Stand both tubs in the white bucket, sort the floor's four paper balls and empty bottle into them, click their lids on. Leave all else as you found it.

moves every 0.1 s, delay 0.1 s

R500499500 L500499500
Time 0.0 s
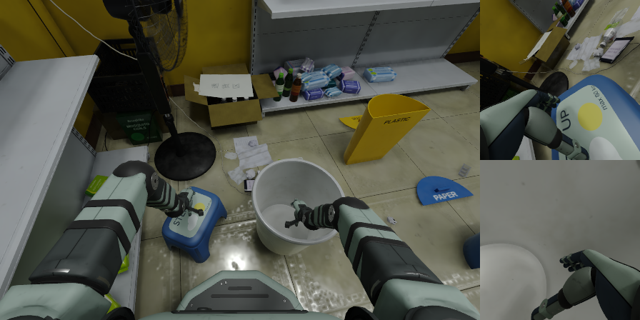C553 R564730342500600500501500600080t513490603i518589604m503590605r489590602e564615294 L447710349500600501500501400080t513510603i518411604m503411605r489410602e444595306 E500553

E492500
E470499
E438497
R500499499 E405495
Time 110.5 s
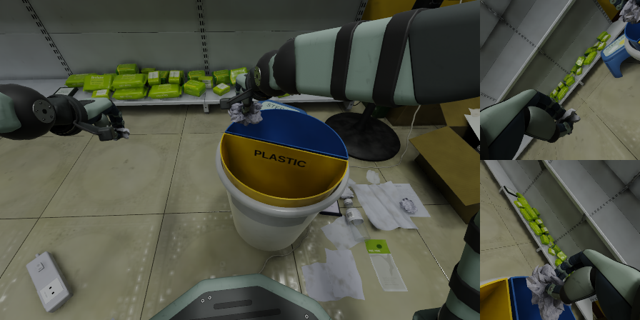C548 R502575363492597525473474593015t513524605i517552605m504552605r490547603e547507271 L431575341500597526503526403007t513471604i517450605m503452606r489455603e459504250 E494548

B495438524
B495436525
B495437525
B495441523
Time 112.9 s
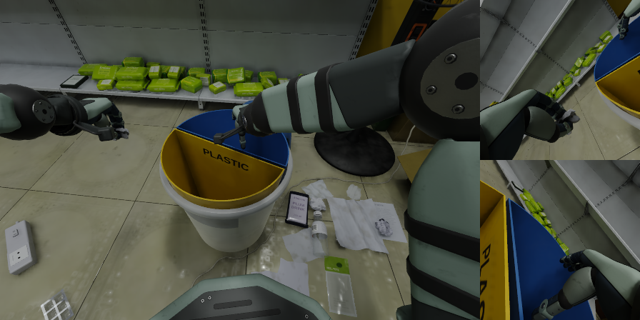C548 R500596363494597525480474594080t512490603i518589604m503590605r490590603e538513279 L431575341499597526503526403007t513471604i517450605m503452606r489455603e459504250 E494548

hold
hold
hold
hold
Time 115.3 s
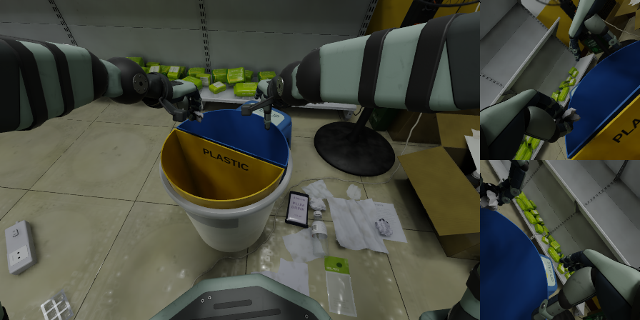C548 R518578362495597526484474595080t512490603i518589604m503590605r490590602e552506269 L474576359511597523458526413007t513471604i517450605m503452606r489455603e457509263 E494548

R557500497500504500500 L552505506e505507511
R557500497500504500500 L543515504501500500500e503509513
R555500496500504500500 L531524503e501511516
R545500496500503499500 L516524501e498510515
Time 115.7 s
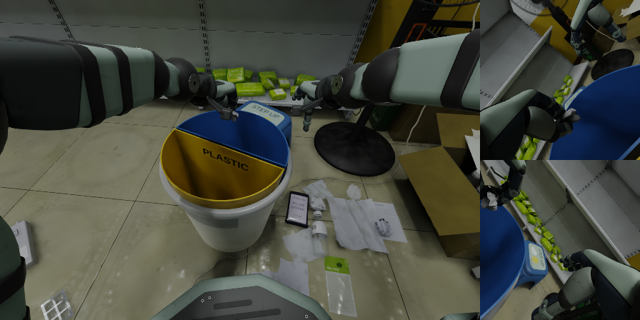C548 R542578361497597526489474596080t512490603i518589604m503590605r490590602e567506265 L495579362512597523455526414007t513471604i517450605m503452606r489455603e459512268 E494548

R535500496500502499500e537510495 L506520500e497507511
R529499496500502500500e558525499 L500517499
R531500495499503500500e568537500 L500517499
R537498492499503500500e568549498 L500518499
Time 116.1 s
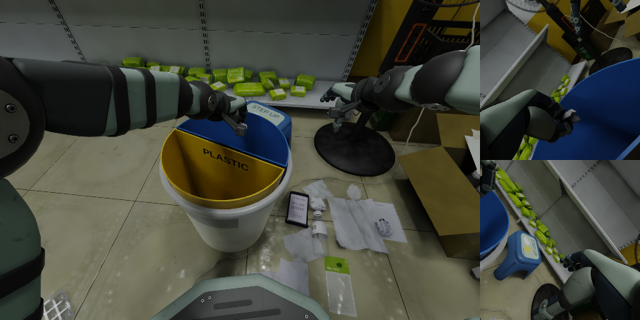C548 R559578359498596526492474596080t512490603i518589604m503590605r490590602e585511261 L500588363512597523455526415007t513471604i517450605m503452606r489455603e458516273 E494548

R542497489500503500500e560555495 L500517499
R548497486500504500500e552560493 L499512499
R551496484500504499500e542560492
R551496481499504500500e532556492
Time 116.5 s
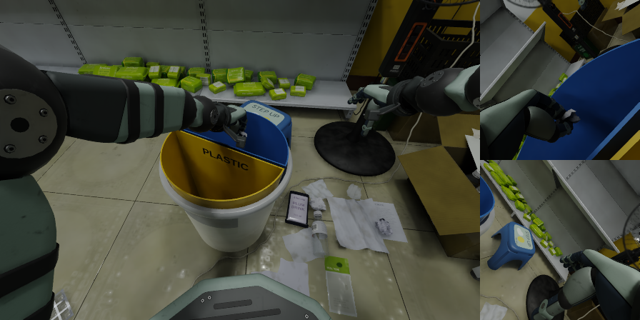C548 R576577355499596526497474596080t512490603i518589604m503590605r490590602e611534259 L500595363512597523455526415007t513471604i517450605m503452606r489455603e459518276 E494548

R546496480499504500500e521545492
R540495481e514537493
R534495483500503499500e509528494
R528496486e505520497
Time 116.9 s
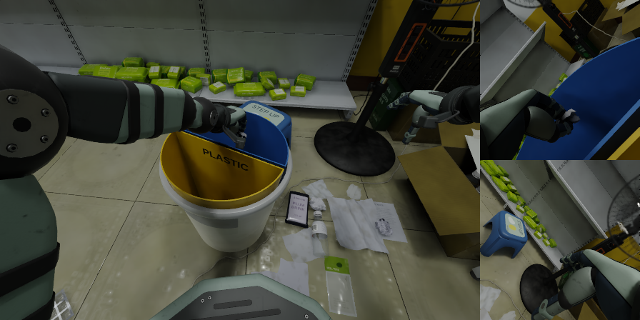C548 R597576347500597526501474597080t512490603i518589604m503590605r490590602e622556255 L500596363512597523455526415007t513471604i517450605m503452606r489455603e459518276 E494548

R521496488500502500500e503514498
R513497492e502509498
hold
hold
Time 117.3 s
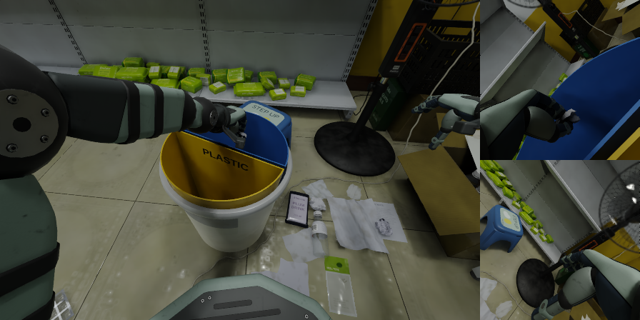C548 R606575342500597526504474596080t512490603i518589604m503590605r490590602e624563254 L499595363512597523455526415007t513471604i517450605m503452606r489455603e459518276 E494548

R499499500
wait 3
R499498499
hold
R499498500
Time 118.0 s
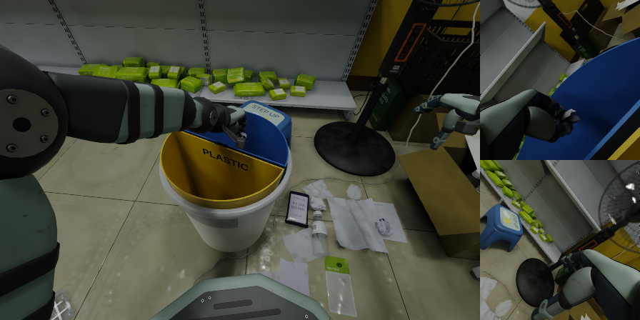C548 R607574342501597526505474596080t512490603i518589604m503590605r490590602e624563254 L499595363512597523455526415007t513471604i517450605m503452606r489455603e459518276 E494548

hold
hold
hold
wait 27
R504513501499500499500r500497500 L499500500t500503501i500497501m500497500r500497500
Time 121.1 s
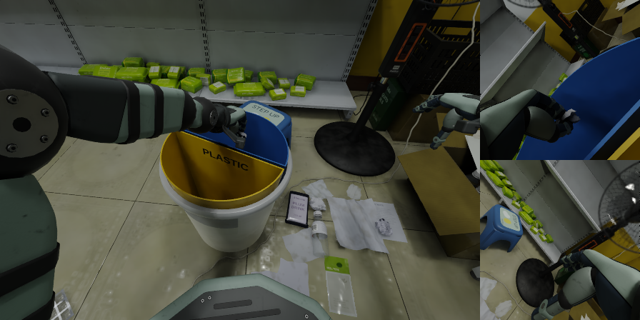C548 R606574342501597526504474596080t512490603i518589604m503590605r490590602e624562254 L499595363512597523455526415007t513471604i517450605m503452606r489455603e459518276 E494548

R509529503497500499500t500509503i500495502m500497501 Lt500514502i501486502m500485501r499487502
R513541504496500500500t500501500i500499500m500499500r500499500 Lt500526501i501474501m500477501r500470501
R515546504496500500500t500508502i500495502m500496500r500499500 L499499500t500527499i500474499m501476500r500469499
R516549505496501500500t500498500i499500500m500499500 Lm501484499r501478498
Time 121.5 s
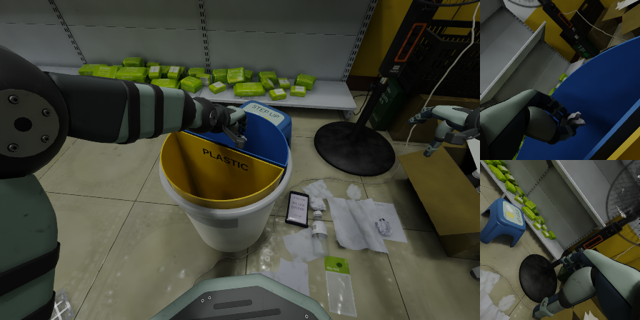C548 R610585343501597522504478597080t512494605i518586605m503588606r490587603e625568253 L499596363512597523455526415033t513483606i518437607m503439607r489442605e459518276 E494548

R515549505496500500500i499500500m500499500e501516493 Lt500509499m500488499r501489498e501501501
R515548504496500500500i500501500 Lr500496499
R517551504496500500500 Li500499500m500496499
R517549504496500500500t500499500
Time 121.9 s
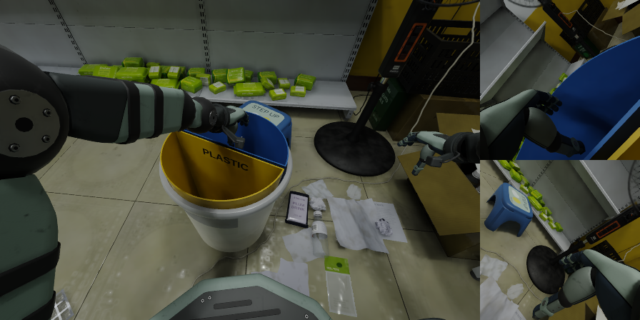C548 R617606345501599516505484599080t512493604i517586605m503587606r490587603e625576251 L499596363512597523455526415069t513502605i517420605m503420606r490419602e459518276 E494548

R516548502496500500500
R517548497496500500500
R518547492496501499500
R518546487496501499500
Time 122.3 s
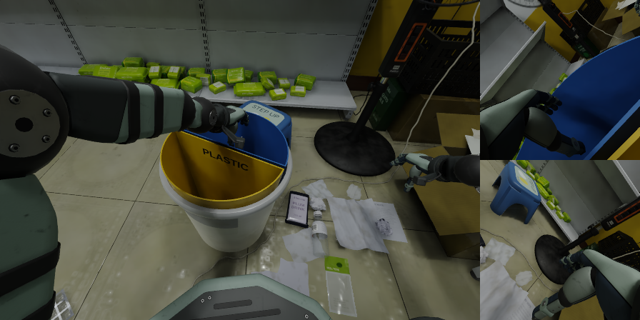C548 R624628346500600509505491599080t512492604i518586605m503587605r490587603e625578250 L499596363512597523455526415070t513502605i517419605m503419605r489419602e459518276 E494548

R517544484497500500500
R517544481497500500500
R516543480496500500500
R512541483497500500500
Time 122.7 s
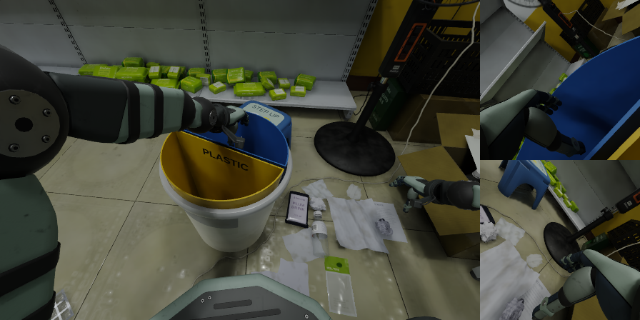C548 R631648340501600503505497600080t512492604i518586605m503587605r490587603e625581248 L499596363512597523455526415070t513502605i517419605m503419605r489419602e459518276 E494548

R509540489 L500497500
R505536493 L500487500
R503530497500500499500 L499475499
R502525499 L496462498
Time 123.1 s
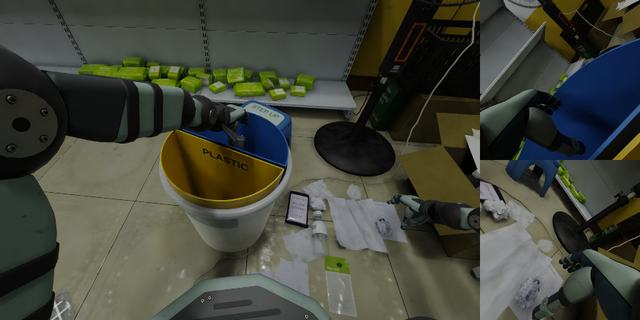C548 R635666334500600500505500600080t512492604i518586605m503587605r490587603e625579251 L499594363512597523455526414070t513502605i517419605m503419605r489419602e458517275 E494548

R499519500 L490457496
R498511500 L474467491
R499502500 L457483485
L448493482
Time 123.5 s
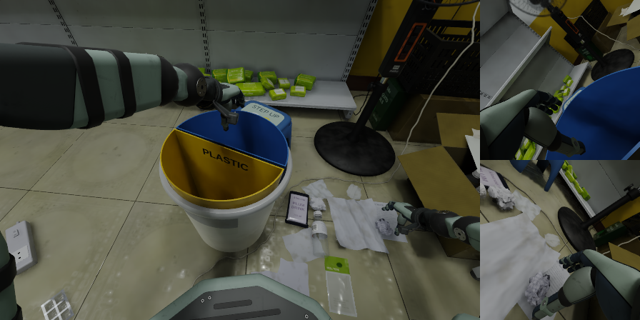C548 R635675334501600500505500600080t512492604i518586605m503587605r490587603e622575262 L494578361512597523455526415070t513502605i517419605m503419605r489419602e453511268 E494548

R500498499500500500500 L448496481
L447497481
L447497482
L447497482
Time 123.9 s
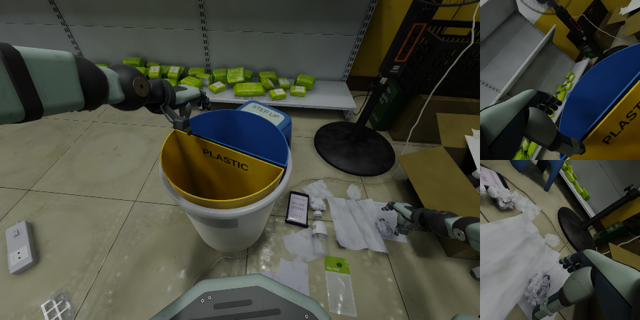C548 R636675334501600500505500600080t512492604i518586605m503587605r490587603e623575262 L472576354512596523455526415070t513502605i517419605m503419605r489419602e439507260 E494548

L448497481
L451497482
L454497484
L460498486
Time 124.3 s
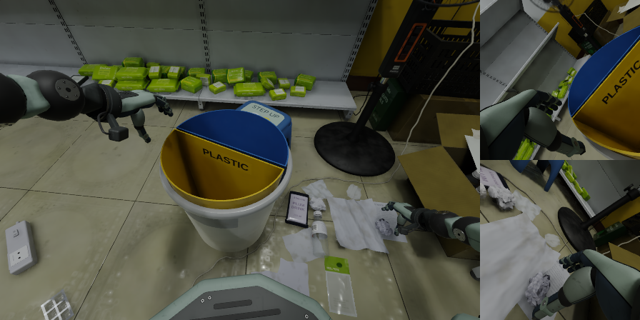C548 R636675334501600500505500600080t512492604i518586605m503587605r490587603e623575263 L449575346512596523455526415070t513502605i517419605m503419605r489419602e426506251 E494548

L465498488
L471498490e499499496
L477498492e508497501
L487499496e506498502
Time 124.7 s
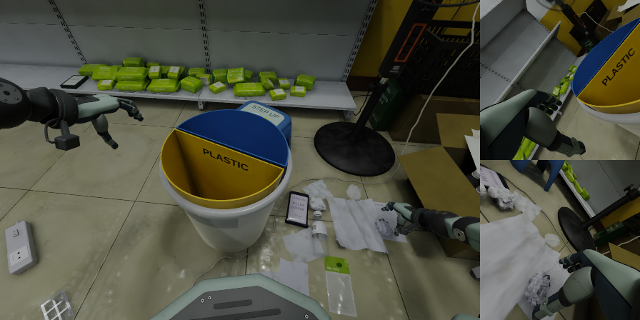C547 R636675334501600500505500600080t512492604i518586605m503587605r490587603e623575263 L434575341512597523455526414070t513502605i517419605m503419605r489419602e420507246 E494548

L495500498e501500502
hold
hold
R503503502500506500500t500501500m500499500
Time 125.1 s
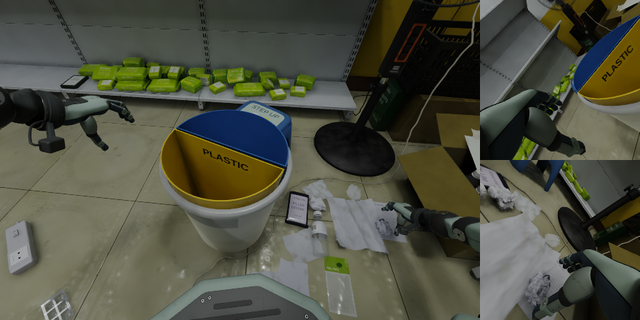C548 R636675334501600500505500600080t512492604i518586605m503587605r490587603e623575263 L431575340512597523455526414070t513502605i517419605m503419605r489419602e421506246 E494548

R505509504500511500500t500504500i500496500m500495500r500496500
R505518504501510500500t500508500i500492500m500492500r500492500
R504524503501507500500t500510501i500490500m500490500r500490500
R501525501500504500500t500508500m500489500r500489500
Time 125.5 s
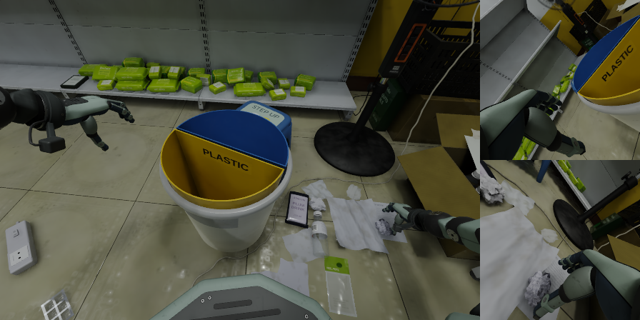C547 R637679335500600500517500599073t512496605i518582606m504582605r490583603e621577268 L431575340512597523455526414070t513502605i517419605m503419605r489419602e422506246 E494548

R499522501t500507499i500494499m500489500r500489500
R499513500t500508500i500493500m500489500r500489500
Rt500509500i500490500m500489500r500489500
R500499500t500510500i500489500m500489500r500489500
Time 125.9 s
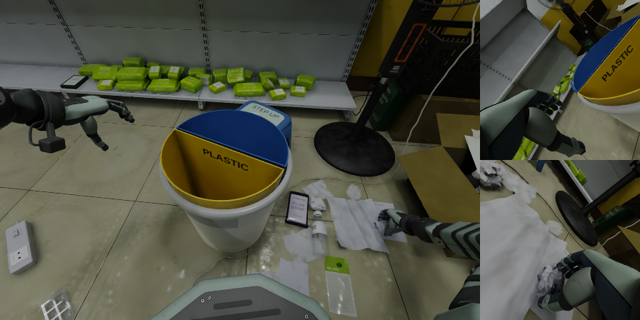C548 R638689335500600499520501598051t512506605i518572605m504569606r490569603e617583275 L431575340512597523455526414070t513502605i517419605m503419605r489419602e422506246 E494548

Rt500509500i500489500m500495500r500495500
Rt500509500i500495500m500495500r500495499
Rt500504500i500494500
Rt500505500
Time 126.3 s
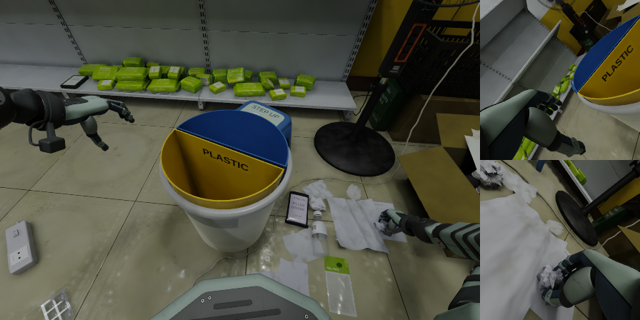C548 R638689335500600500520500598031t512516605i518561606m504560606r490560602e617583275 L431575340512597523455526414070t513502605i517419605m503419605r489419602e422506246 E494548

Rt501509498i500494499m500497499r499496500
Rt502522493i500487496m500493497r499493500
Rt503527490i499484495m500491497
Rt501516494i500490497m500494498
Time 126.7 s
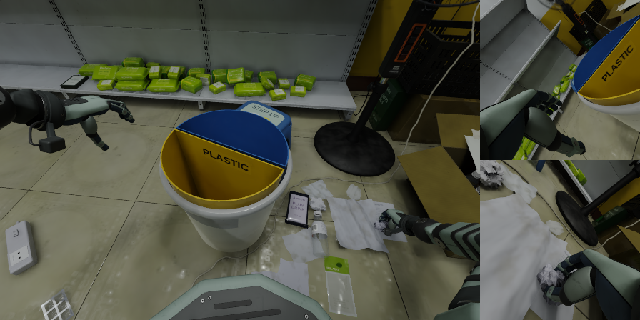C548 R638689335500600500520500598017t513525604i518554605m504555605r489555602e617583275 L431575340512597523455526414070t513502605i517419605m503419605r489419602e422506246 E494548

Rt500505499i500496499m500498500r501497500
Rt500499501i500498500r501497500
Rt500498501i500499500r500496500
Rt500499500i500499500m500499500r500496500
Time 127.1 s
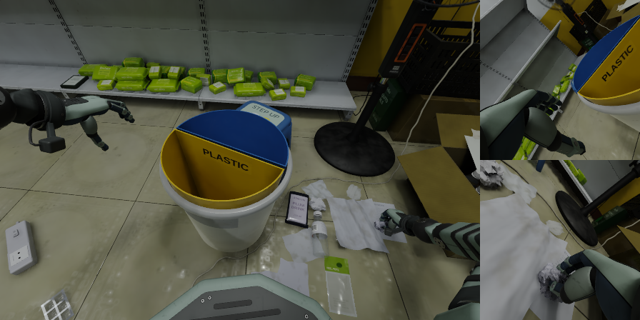C548 R638689335500600500520500598008t513531602i518551604m503552604r490551602e617583275 L431575340512597523455526414070t513502605i517419605m503419605r489419602e422506246 E494548

R500498500t500500501i500499500
R500492500t500500501i500499500
R500484500i500499500
R501477500t500501500m500500501
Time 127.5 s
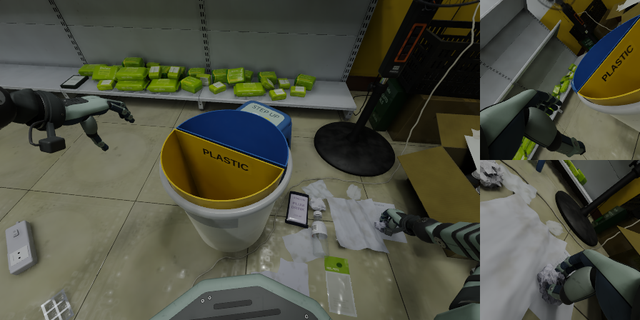C548 R638688335500600500520500598014t513525604i518553605m503552604r489548603e617582275 L431575340512597523455526414070t513502605i517419605m503419605r489419602e422506246 E494548

R501474500
R500474499m500499500r500499500
R500477499m500499500r500498500
R500486500
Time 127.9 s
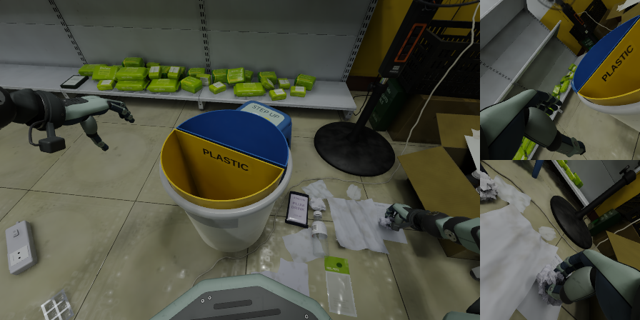C548 R638678335500600500520500598015t513524605i518553605m503552605r489548603e621576267 L431575340512597523455526414070t513502605i517419605m503419605r489419602e422506246 E494548

hold
hold
R499487500e505502484 Lt500499500i500502500m500502500r500502500
R496474500501501500500 Lt500495500i500506500m500506500r500506500
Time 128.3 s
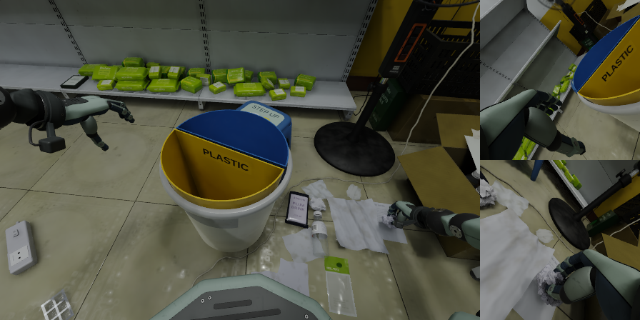C548 R638675335500600500520500598015t513524605i518553605m503552605r489547603e622575265 L431575340512597523455526414070t513502605i517419605m503419605r489419602e422506246 E494548

R486466500501500501500i500499500 Lt500492500i500509500m500509500r500509500
R474464502501498501500 Lt500490500i500511500m500511500r500510500
R467461502501497500500 Lt500489500i500511500m500511500r500511500
R464460502502496500500 Lt500490500i500511500m500511500r500511500
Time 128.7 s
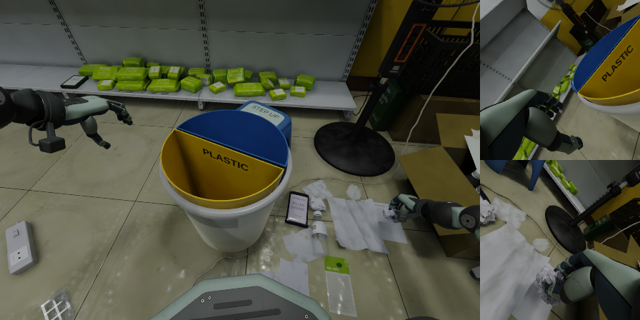C547 R632662336499600501519499598015t513524605i518553605m503552605r489547603e625581249 L431575340512597523455526414054t513495605i517428605m504428605r489428602e422506246 E494548

R463460502502496500500 Lt500490500i500511500m500511500r500511500
R462460503501497500500 Lt500490500i500511500m500511500r500511500
R462461503501497500500 Lt500490500i500505500m500507500r500505500
R462461503502497500500 Lt500494500i500505500m500505500r500505500
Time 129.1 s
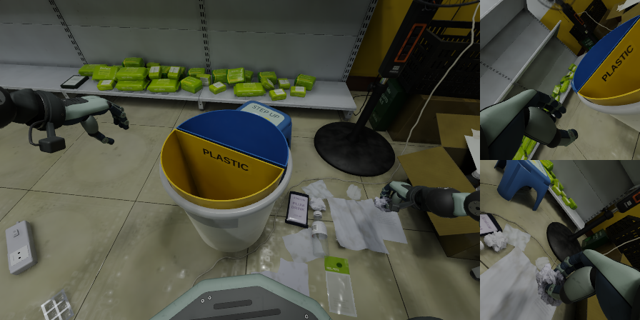C547 R617645337500600504514496599015t513524605i518553605m503552605r489547603e625585245 L431575340512597523455526414028t513483605i517442605m504441605r489441602e422506246 E494548

R462460503502497500500 Lt500496500i500503500m500503500r500503500
R463460503502497500500 Lt500497499m500501500r500503500
R463460503502497500500 Lt501485496i500508498m500504499
R462460503501496500500 Lt500498499i500501500m500501500
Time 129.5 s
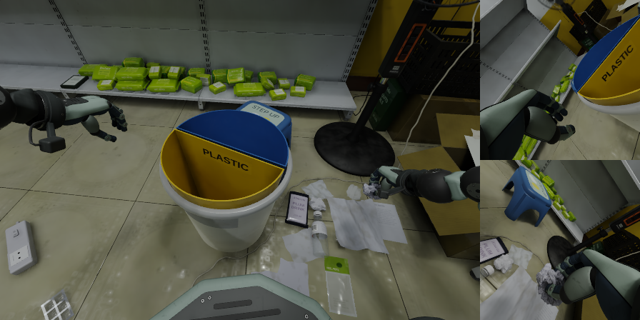C547 R601628339500600508510492599015t513524605i518553605m503552605r489547603e626579250 L431575340512597523455526414017t513476605i517447605m504446605r489446602e422506246 E494548

R462460503501496500500 Lt501491497i500505498m500503499
R462460503502497500500 Lt499506502i500497501m500499501
R462461503502497500500
R462461503502497500500 Lt499506502
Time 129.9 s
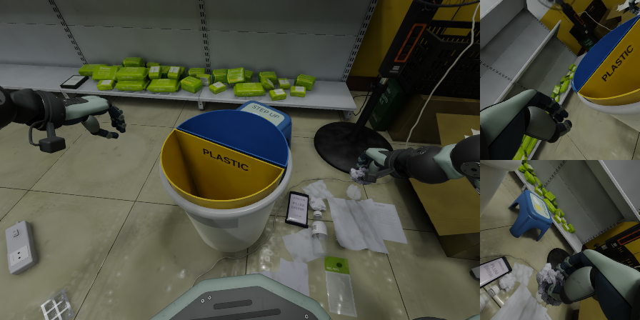C548 R584611340500599510505490599015t513524605i518553605m503552605r489547603e623565259 L431575340512597523455526414006t513468603i517451604m504449605r489447602e422506246 E494548

R462460503502497501500
R462460503502496501500
R462462503502496500500
R460464505502497500500
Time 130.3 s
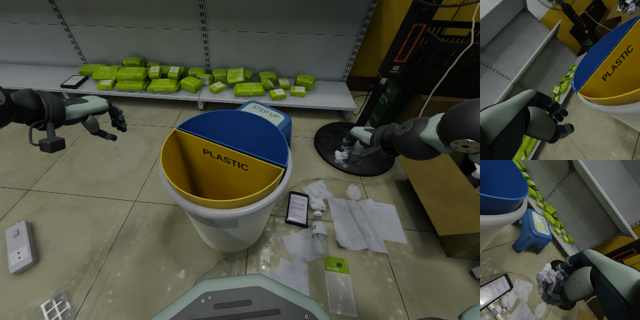C548 R568595342499599513500487599015t513524605i518553605m503552605r489547603e616549267 L431575340512597523455526414014t512474605i517448605m504447606r489447602e422506246 E494548

R457467507503496500500
R455472509503496500500
R453477511503496500500
R451482513503496501500
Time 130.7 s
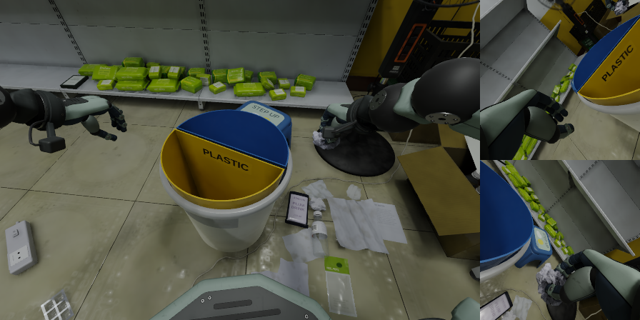C548 R550581345499599517494483598015t513524605i518553605m503552605r489547603e604533274 L431575340512597523455526414014t512474605i517448605m504447606r489447602e422506246 E494548

R450488515503495501500
R450494517503495500500e462489523
R450498518503496500500e461493524
R450500518503496501500
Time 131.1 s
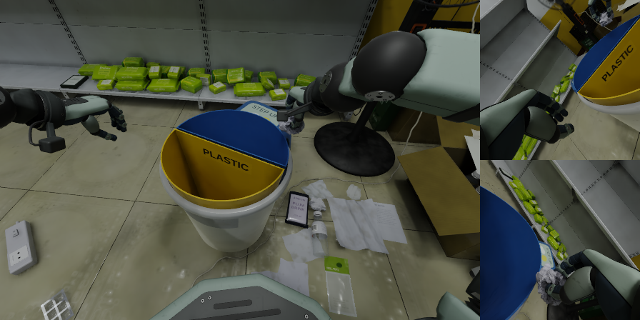C548 R529576352497598520488480597015t513524605i518553605m503552605r489547603e588525282 L431575340512597523455526414014t512474605i517448605m504447606r489447602e422506246 E494548

R451502519504495501500
R453505518504495501500
R461515515
R472525511502498500500
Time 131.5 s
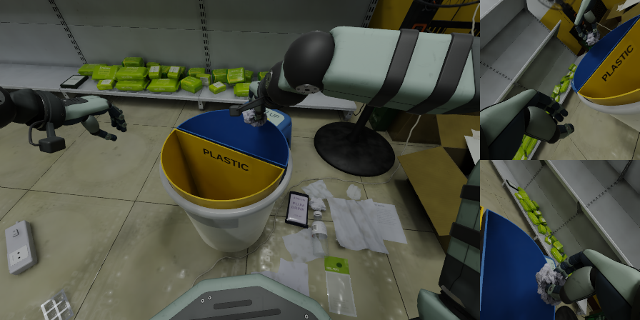C548 R508577360495597524482476595015t513524605i518553605m503552605r489547603e571524291 L431575340512597523455526414014t512474605i517448605m504447606r489447602e422506246 E494548

R485532506
R496532501
R500528499e501515511
R501522499
